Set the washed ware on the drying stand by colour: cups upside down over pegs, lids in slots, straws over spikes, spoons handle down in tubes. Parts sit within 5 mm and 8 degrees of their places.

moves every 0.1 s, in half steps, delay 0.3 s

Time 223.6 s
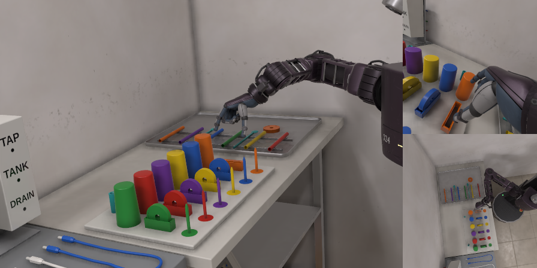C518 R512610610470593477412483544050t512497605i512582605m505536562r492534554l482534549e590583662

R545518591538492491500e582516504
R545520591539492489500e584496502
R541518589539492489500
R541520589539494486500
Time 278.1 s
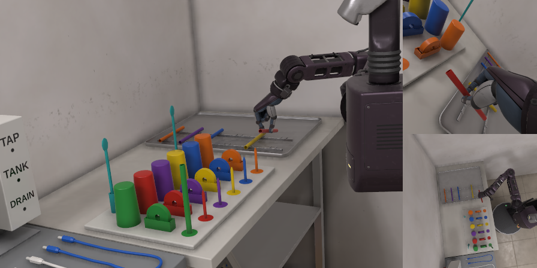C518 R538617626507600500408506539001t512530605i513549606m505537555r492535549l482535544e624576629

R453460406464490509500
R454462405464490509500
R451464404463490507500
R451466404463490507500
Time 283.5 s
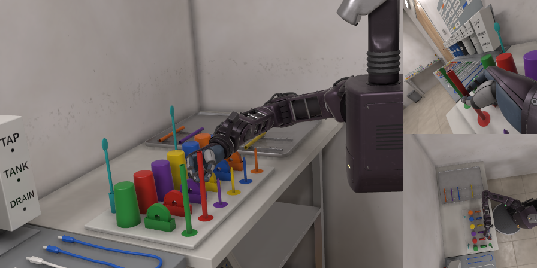C518 R490613527503536407400501497001t512530605i513549606m505537554r491535549l482535544e552604623

Rt501507498i501493498
Rt500502499i500498499
R500500497500502500500t500499500i500501500
Rt500497500i500503500
R501498502t500495500i499505500
R500492520502498499500t500489500i499511500m500499504r500499502l500500501
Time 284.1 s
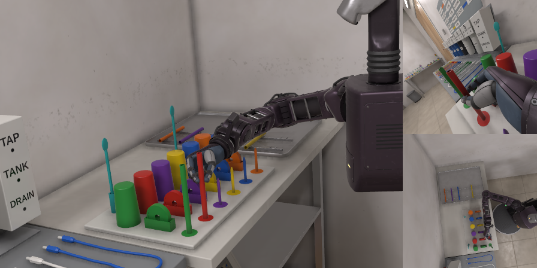C518 R490613528503536407400501497002t512529605i513549606m505537554r491535549l482535544e552604623

R498482541504498499500t500492500i499509500m500500504r500498503l500498504
R496458562513502498500i500505500m500500503r500499505l500499503
R496436572523508498500m500500502l500500502
R496420578532510496500m500500502r500501503l500500501
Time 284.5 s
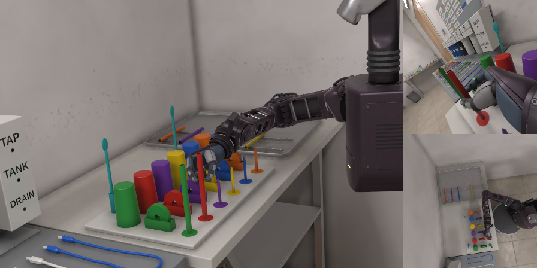C518 R490613529503537407400501498010t512523605i513555606m505537555r491535549l482535544e552603624

R497414580536510495500r500500502l500500501
R496414582538510494500m500500502
R494418586538510494500m500500502l501500501
R494428592538510494500m500500502
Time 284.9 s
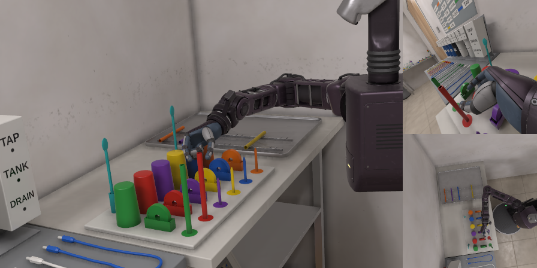C518 R489602543500549413400503502018t512518605i513560606m505536559r491534554l481534548e558589629

R493440598538510494500m500500502
R492456603538512494500l500499501
R490468607541512495500
R489484610541512495500e511478502
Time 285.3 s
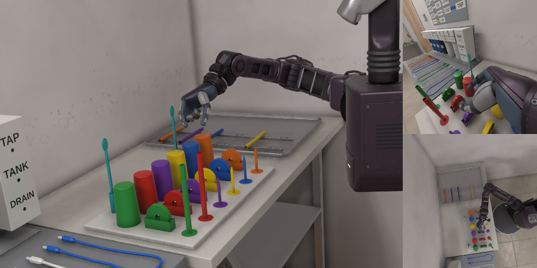C518 R488587561496570428401505510018t512518605i513561606m505536561r491534555l482534549e562578631

R489496613540512493500e520472503
R490506614538512494500e521466502
R489510613538510494500e521470502
R491512612538510494500e517470500
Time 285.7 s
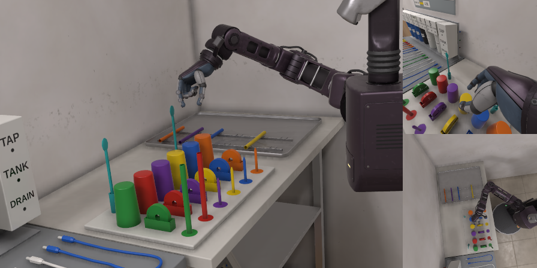C518 R486581583495586449402505519018t512518605i513561606m505536562r491534555l482533550e564573631

R488512611538512497500e516470498
R489512613538512497500e513476498
R491514612539512496500e503486498
R489520610538512494500e496496498
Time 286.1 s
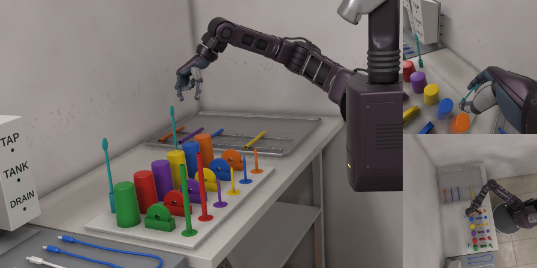C518 R483583610496597476404503528018t512518605i513561606m505536562r491534555l482533550e568565631

R488526608541512495500e493500498
R489536606541510495500
R488546601541510495500
R488560598541512495500
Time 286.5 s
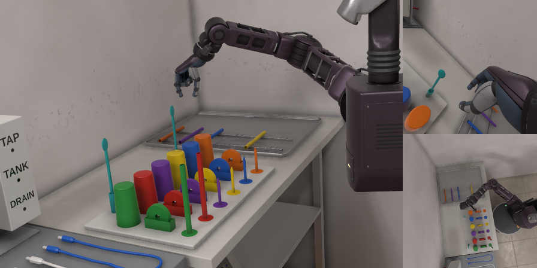C518 R482586630498600497406499535018t512518605i513561606m505536562r491534555l482533550e569563631

R488570591541512495500
R490580584539512496500
R490586577539510496500
R491592572539510496500
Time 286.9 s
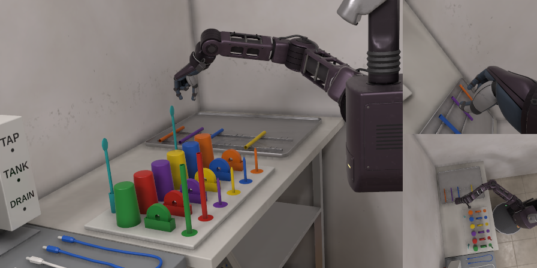C518 R480594652503597524409493540018t512518605i513561606m505536562r491534555l482533550e566565631

R490596567539508496500
R491594562535508497500
R492586556532508496500
R494568542526506498500
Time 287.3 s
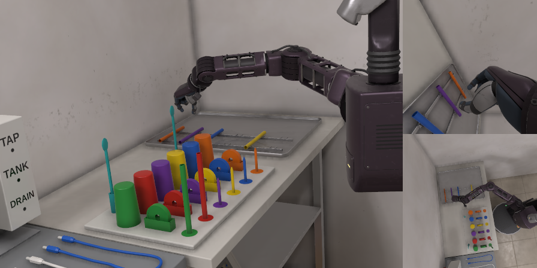C518 R478610670509587548412485545018t512518605i513561606m505536562r491534555l482533550e562572631

R493548528519504499500
R497526512510500500500
hold
hold
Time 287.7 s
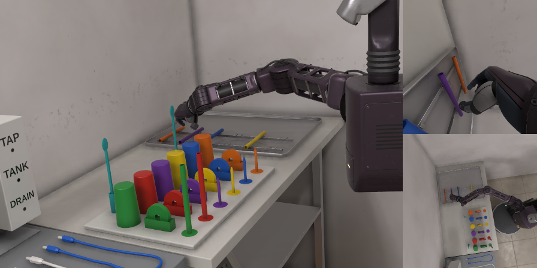C518 R477626682515575564414478546018t512518605i513561606m505536562r491534555l482533550e555580628

hold
hold
R500512497t500506500i500493500
R503522498503502500500
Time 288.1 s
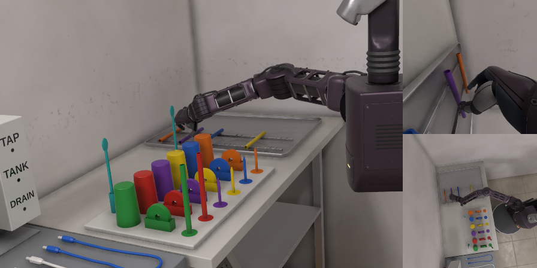C518 R477629684515572567414476545018t512518605i513561606m505536562r491534555l482533550e553582627

R502526496t500506500i500492500
R502520496t501505500i501492500e492506496
R500512497t500505500i501492500
R502504499t500505500i501492499
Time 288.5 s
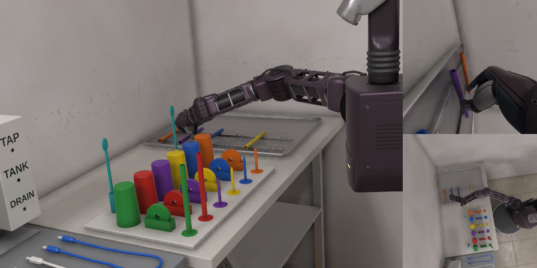C518 R477633684516572568414475545009t512524605i513554606m505536562r491534555l482533550e552584626

R502502499t500502500
Rt501505498i501493497m500500499
Rt502508497i502490496m500500497r500500497l501500498
hold
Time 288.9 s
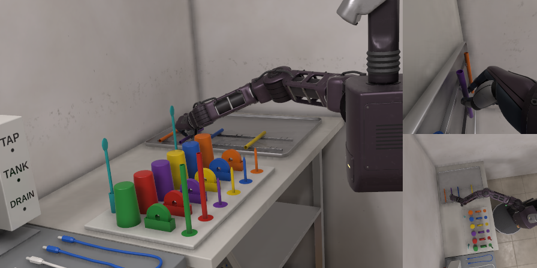C518 R477635684516572568414475545003t512527605i513548606m505536562r491534555l482533550e551584626

Rm500500497
Rt501507498i501492497m500500497r500500498l501500498
Rr500500498
R502486496498498501500
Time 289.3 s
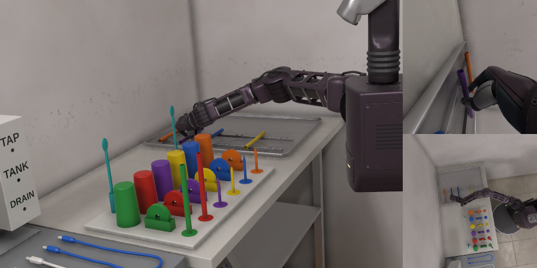C518 R477635684516572568414475545002t512528604i514547606m505536559r491534553l482533548e551584626

R502464493497498500500m500500497r500500498l500500498
R506438481492496499500
R507418462483492500500
R510414440476488501500
R515422419470486500500
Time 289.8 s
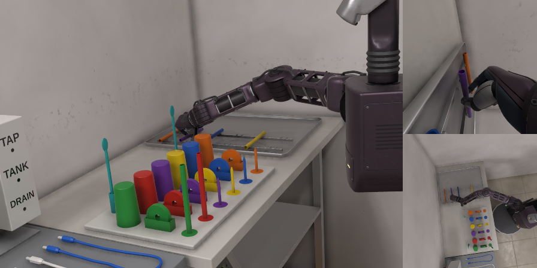C518 R477633684515572567414476545002t513527604i513547605m505537556r492533551l483533546e552583627

R517434402466484498500e551464515
R519444394464482499500e541470512
R519450391463482497500
R517454392463482497500
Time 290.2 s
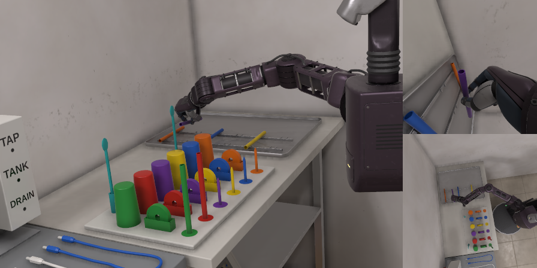C518 R478618673511581557411482542002t513527604i513547605m505537555r492533550l482533545e561575631

R517454392463484497500
R517454392463484500500
R517456392462482499500
R518456390462482499500
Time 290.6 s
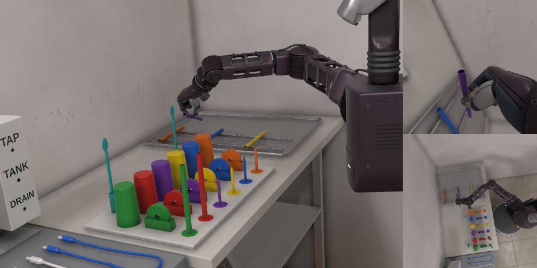C518 R482608652506593537406493533002t513527604i513547605m505537555r492533550l482533545e569571633

R516456391463482497500e503482498
R516456391463482497500e503484498
R516458391463482497500e498486497
R516458391462484499500e495488496
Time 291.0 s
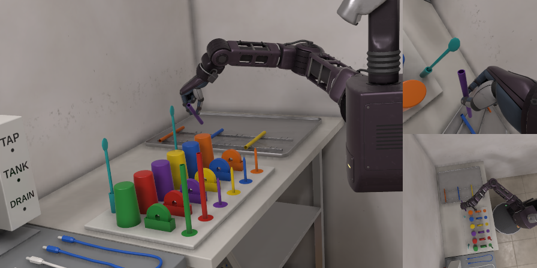C518 R486598627503599511402501521002t513527604i513547605m505537555r492533550l482533545e571568633

R516460391462484499500e495490496
R517462388462482499500e491490494
R517470388462482499500e489494496
R515478386462482499500e486496495
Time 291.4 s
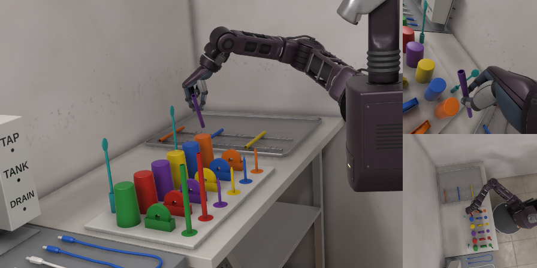C518 R489590606504599487401505509002t513527604i513547605m505537555r492533550l482533545e571565632

R515490386462482499500
R514500385462482499500
R514510385460482497500
R514520385459482498500
